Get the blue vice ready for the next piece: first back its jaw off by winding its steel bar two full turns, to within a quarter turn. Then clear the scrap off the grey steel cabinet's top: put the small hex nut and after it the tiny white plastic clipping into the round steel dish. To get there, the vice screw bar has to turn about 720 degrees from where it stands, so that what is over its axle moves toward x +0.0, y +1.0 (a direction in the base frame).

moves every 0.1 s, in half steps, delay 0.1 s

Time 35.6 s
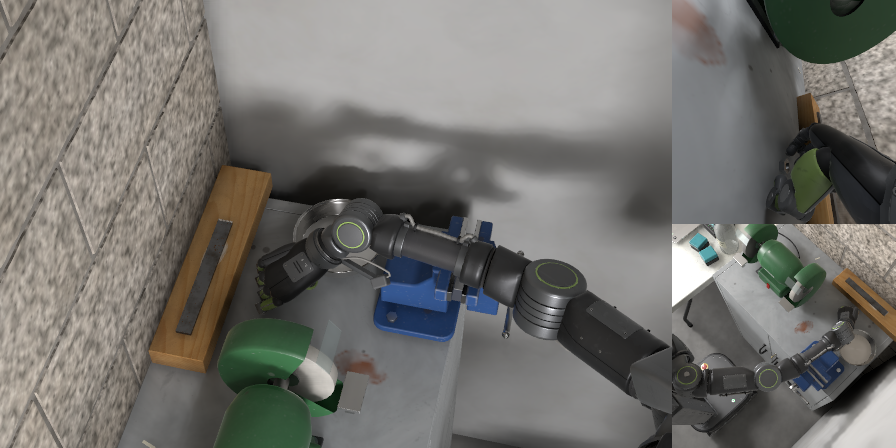C554 R467881490473590533419497441020t518526597i520575597m506550570r488546564l474544558e568838460

hold
Ri500495500
Rt501503500i500495499
hold
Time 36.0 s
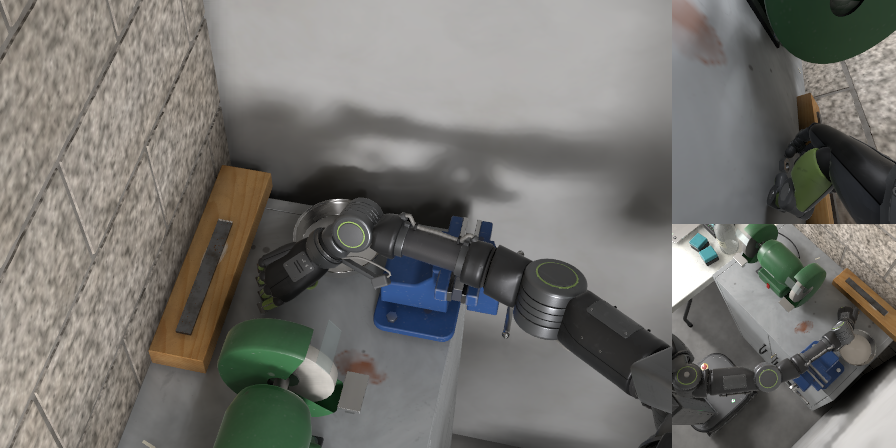C554 R468881490473590533419497441014t518529597i521569597m506550570r488546564l474544558e568838460

Rt501503500i501495499
Rt501503501i501496500
Rt501503501i501496500
Rt501504501i501496499
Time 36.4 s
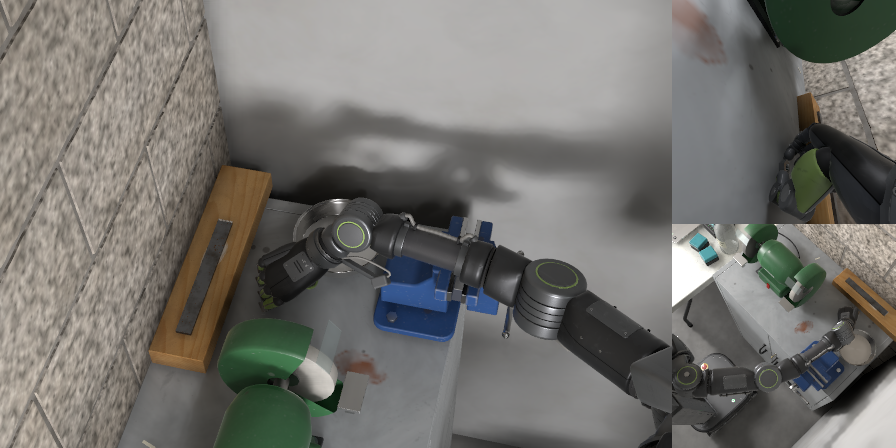C554 R468881490473590533419497441008t518532596i522564597m506550570r488546564l474544558e568838460

Rt501500500i500499499
Rt501502499i500497498m500500498r500500498l500500498
Rt501503499i500496498m500500497
Rt501504499r500500498l501500498
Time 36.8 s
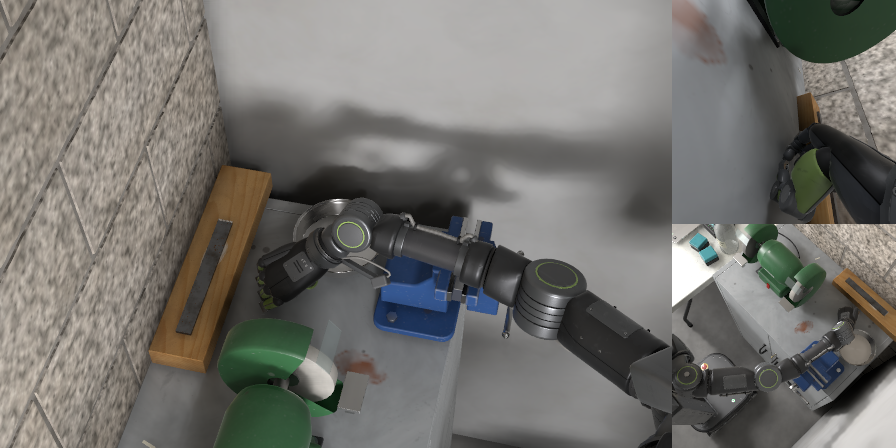C554 R467881490473590533419497441007t518533596i521564597m506550569r488546562l474544557e568838460

Ri501495498m500500497r500500498l501500498
Rt501503499r500500498
Rm500500497r500500498l500500498
hold
Rm500500498r500500498l500500498
R501504496m500500498r500500498l500500498
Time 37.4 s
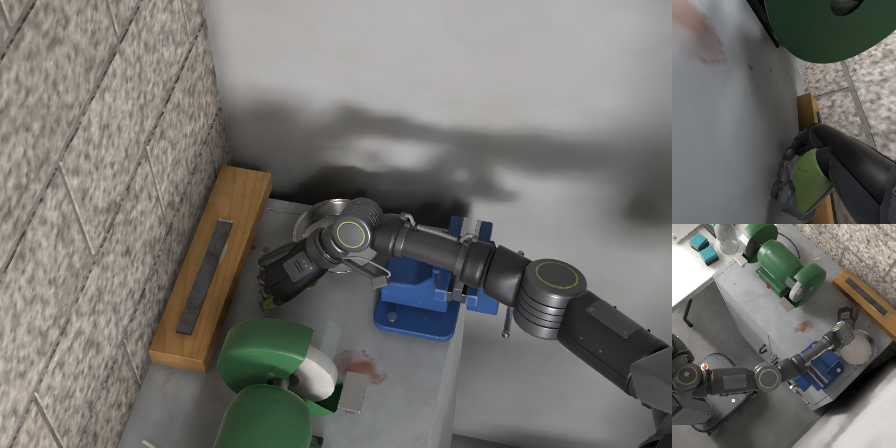C554 R467881490472590533419497441007t518534596i522564597m506550564r488546559l475544554e568838460

R501494496
R499482497m500500498r500500498
R500466500
R502452501t500501499i500496498l500501499
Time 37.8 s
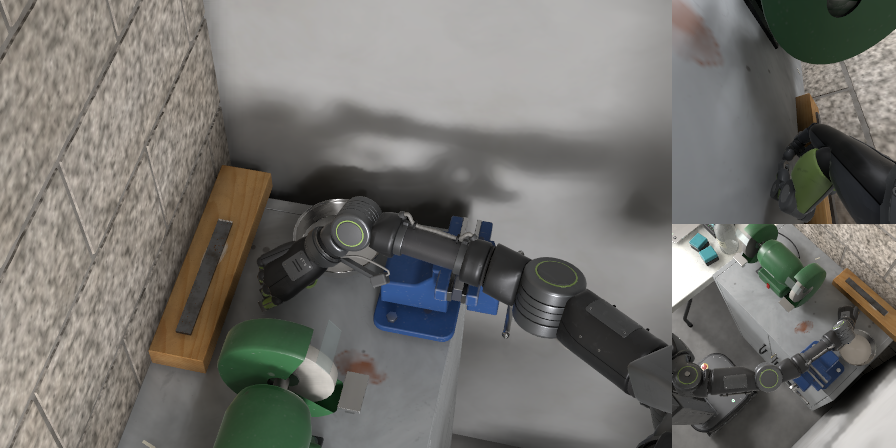C554 R467879490473591532419497441007t518534597i522564597m506550562r488546557l475544552e568837461

R506436509499502502500t500500499m500500501r500501500l500501500
R515428520497506501500m500500502l500501501
R536440546493510500500i501497498m500500503r500500501
R559460567489516498500t500501500r500500501l500500502
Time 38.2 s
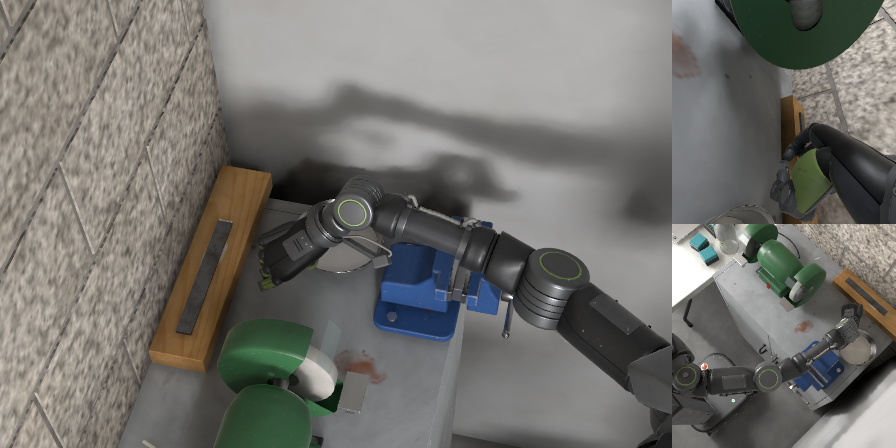C554 R470867494474591532418496444007t518533596i521563597m506550564r488547557l475545553e569832462

R576488581487520494500
R578508580487522491500
R572526571489522488500
R563536560490520486500
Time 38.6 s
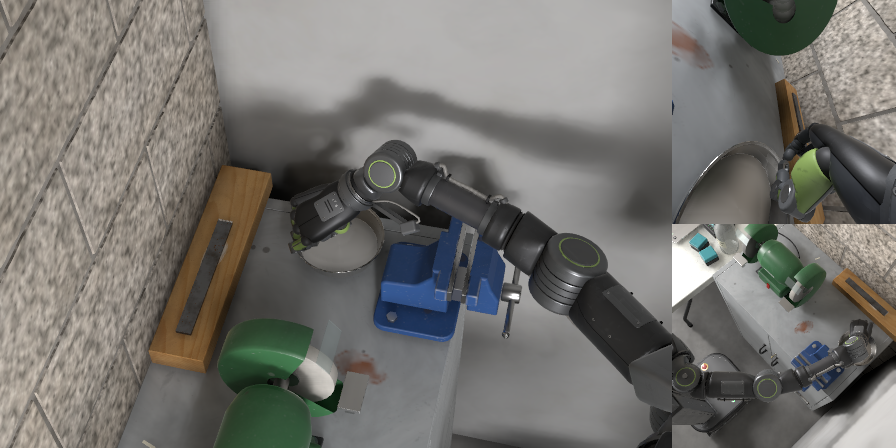C554 R484867510482595527410496456007t518533597i522564597m506550565r488547558l475545554e575831466

R543542537492516487500
R525542520494512491500
R509536504
R503526499499504497500
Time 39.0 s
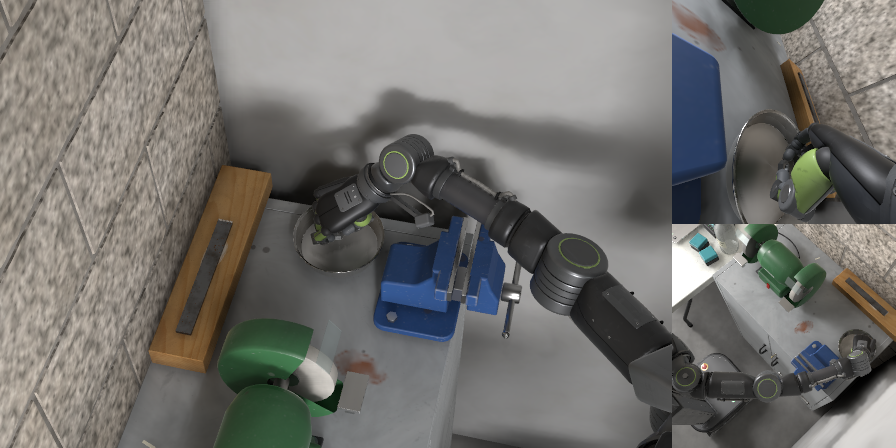C554 R490875515490597524407500464007t518533597i522564597m506550565r488547558l475545554e574832466

R502514497
hold
hold
hold
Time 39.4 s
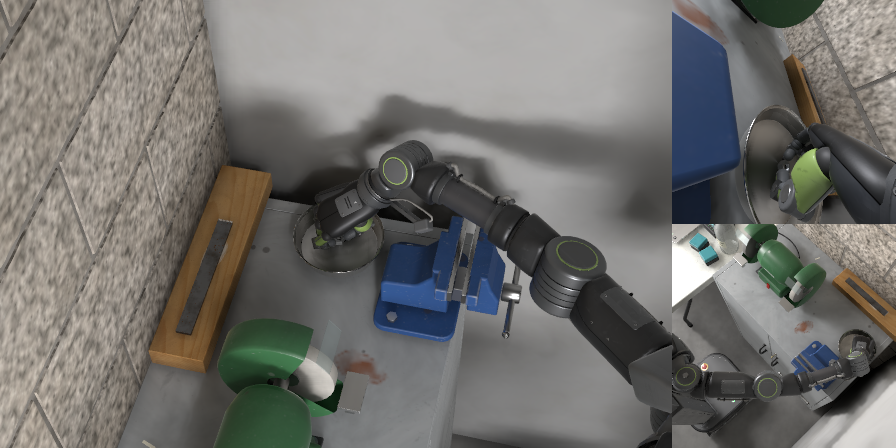C554 R490878515491597524406500465007t518533597i522564597m506550565r488547558l475545554e574833466

hold
R501498498i500499500
R501496498t500500501i500500501
R499490497t500499500i500501500
R499484497t500498500i500502500
R498472496504498505500t500497500i500503500
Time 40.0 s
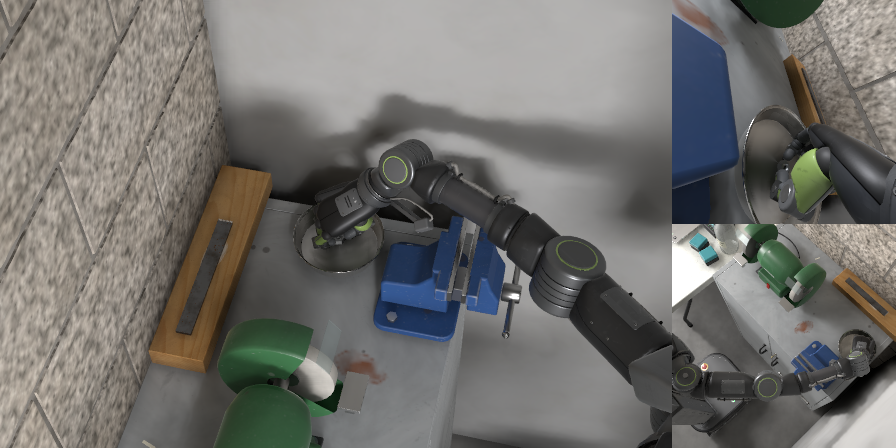C554 R490876515491597524406500465009t518532597i522565597m506550565r488547558l475545554e574832466

R495464497507496507500t500495500i499507501m500500502r500500501l500500501e514504507
R491460496511494512500t500490500i498512500m500500504r500500502
R485460494514494515500t500486503i498515500m500500504l499500502
R477464491518496517500t499485509i497517506m500500503l500500502
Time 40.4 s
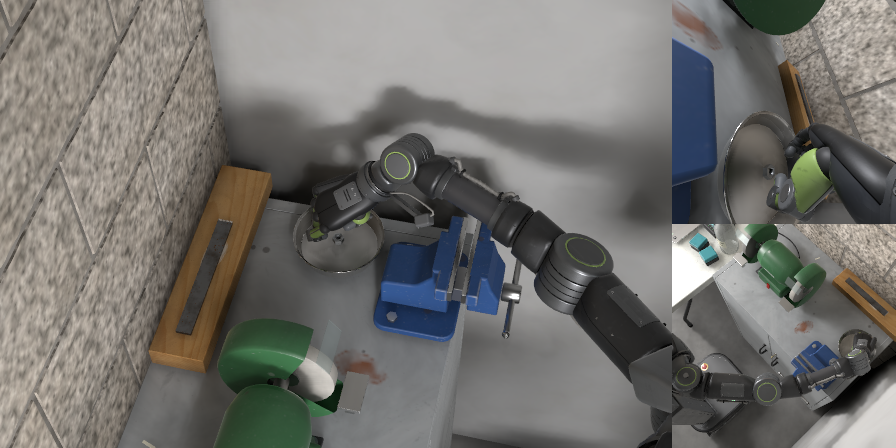C554 R488870515484594529408496462024t518523598i520576597m506550568r488547560l474544555e578833468

R471468485516498518500t498485514i496516513m500500502r500499504l500499503
R468476483515500517500t499482513i498513512
R465478484514502515500t499484507i499513504m500500501
R461482486514504515500
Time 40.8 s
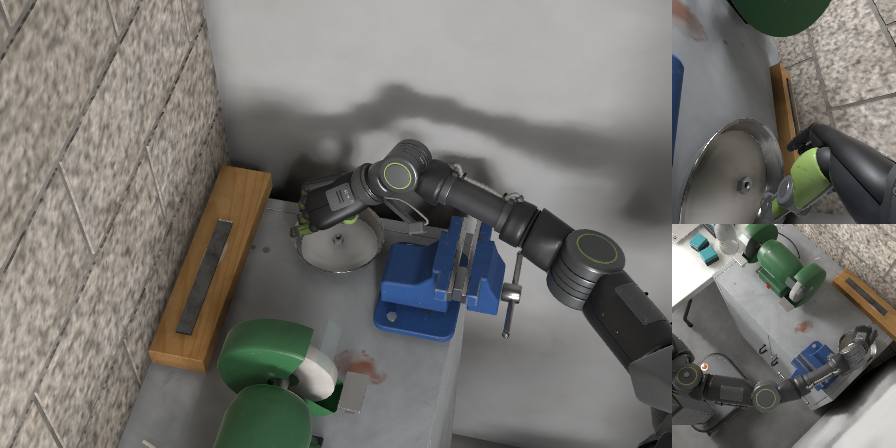C554 R482865513474589539409491461054t516502613i517596610m506550570r488546563l474543558e581834469

R458484483514504515500
R460488485514504512500t500498500
R460490485514504512500
R458490483512506511500
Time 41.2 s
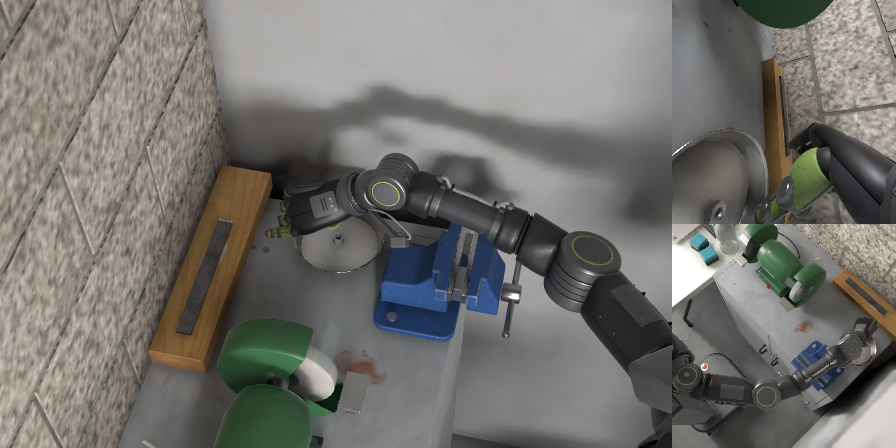C554 R474863511469583546408487462060t516498613i517599609m506550570r488546564l474543558e580834469

R458492483512506511500
R458494483512506511500
R459498486513508509500
R459500486513508509500
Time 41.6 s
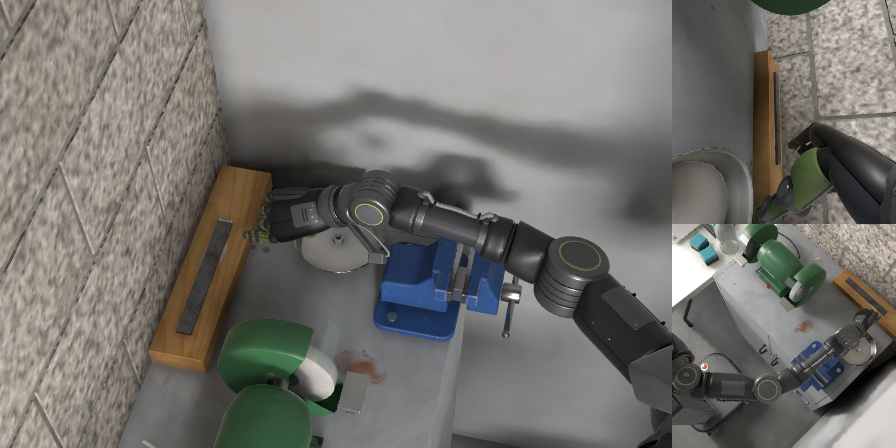C554 R465862509466576555408484465060t516498613i517599609m506550570r488546564l474543558e574834466

R459500486512508508500
R459506486512508508500
R460510487512508508500
R465514488512508508500
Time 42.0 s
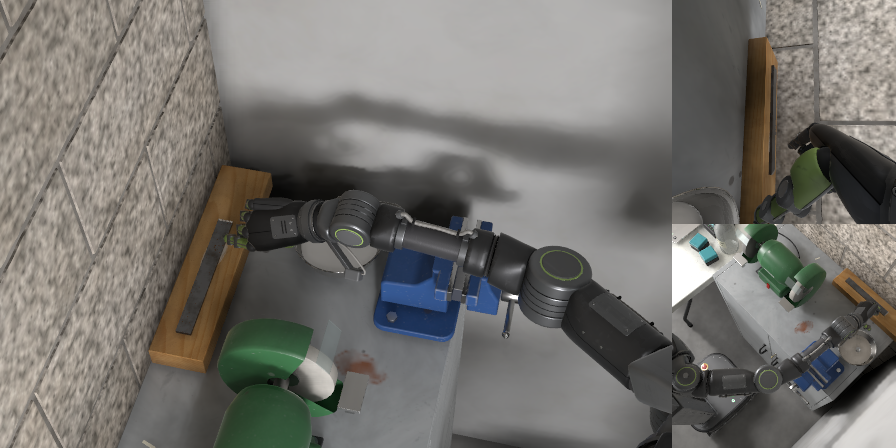C554 R457863507465570562407482469060t516498613i517599609m506550570r488546564l474543558e568834461

R471516492512508508500
R482512495
R492506497
R499500497
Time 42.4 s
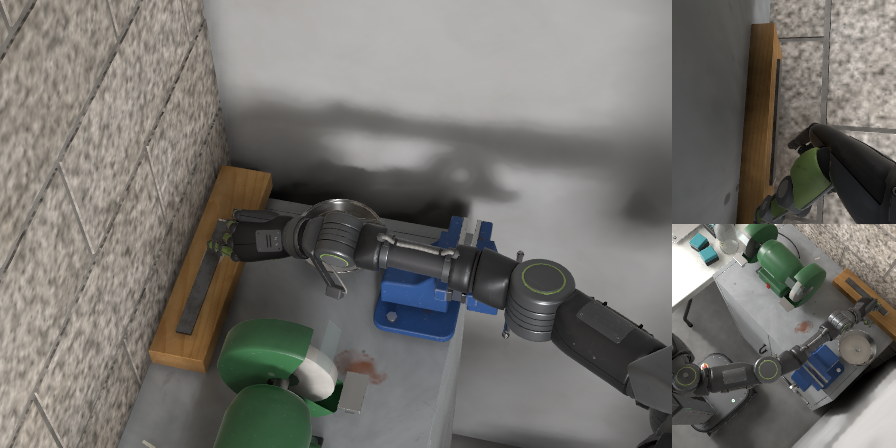C554 R452866507466566567406480471060t516498613i517599609m506550570r488546564l474543558e564835457

hold
R502498497
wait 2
R502510497
R502522497e499516494
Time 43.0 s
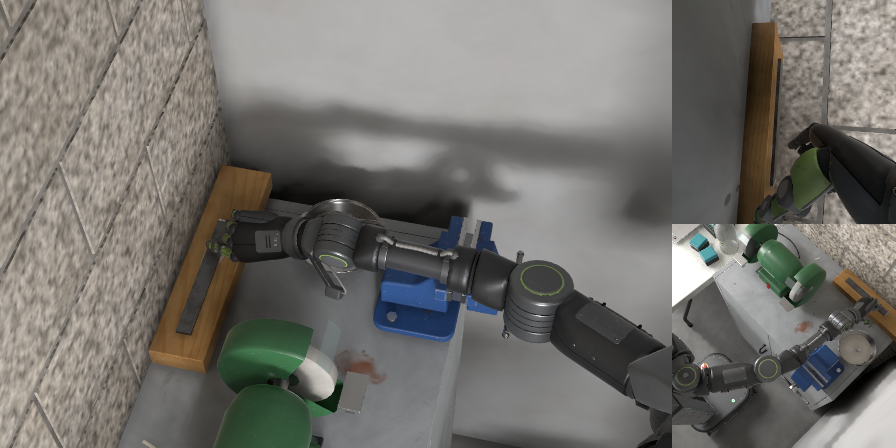C554 R452866507465566567406480471060t516498613i517599609m506550570r488546564l474543558e563835457

R501528498
R501522498
R501512496
R501512488
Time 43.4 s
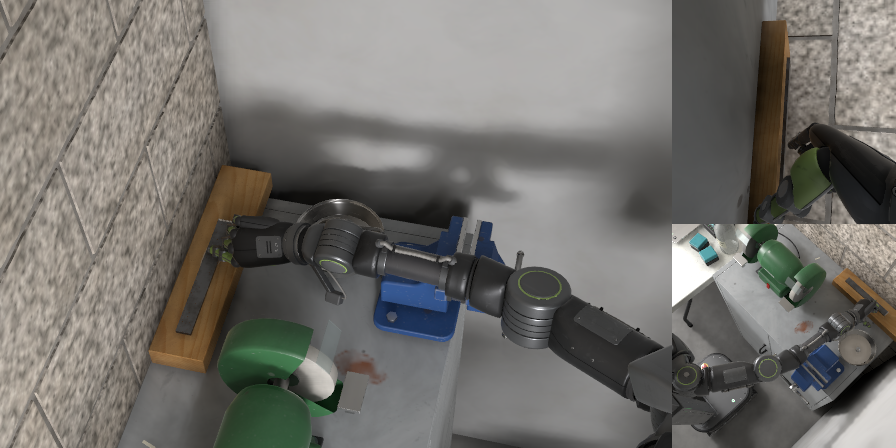C554 R452870507465565567406479472060t516498613i517599609m506550570r488546564l474543558e563837456

R500512483
R500512478
R497512469
R503498502500500500500
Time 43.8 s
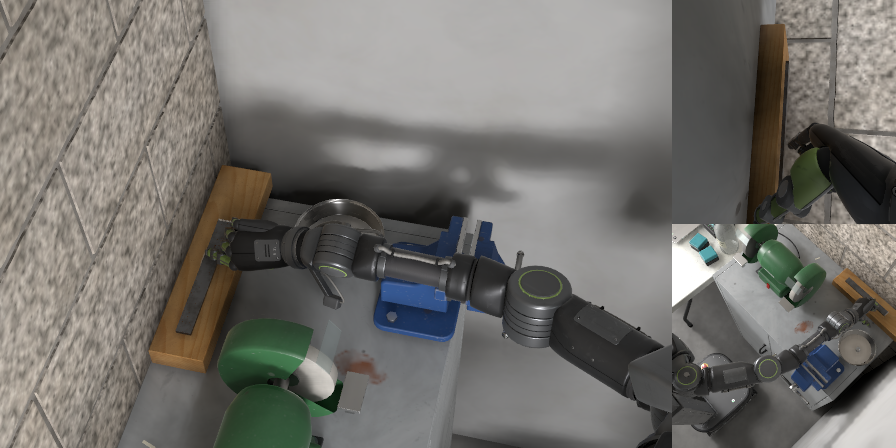C554 R451869504465565567406479472060t516498613i517599609m506550570r488546564l474543558e563838457

hold
hold
hold
hold
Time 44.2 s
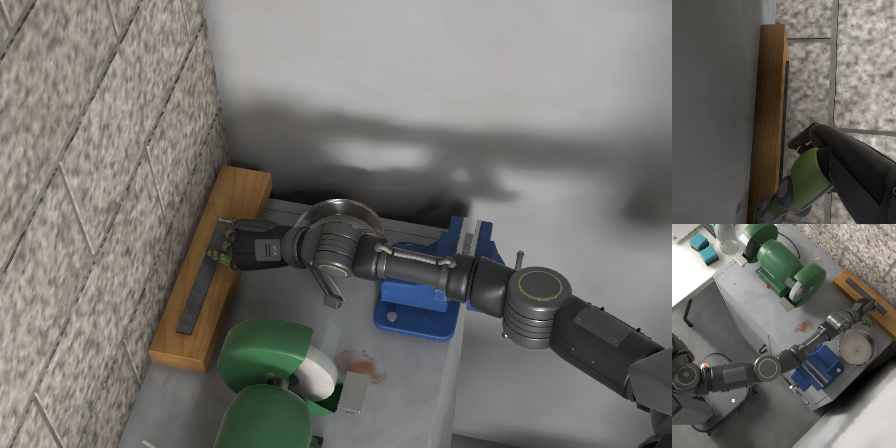C554 R451870505465565567407479472060t516498613i517599609m506550570r488546564l474543558e563838456

R503498499
Re502490501
hold
Re496482502
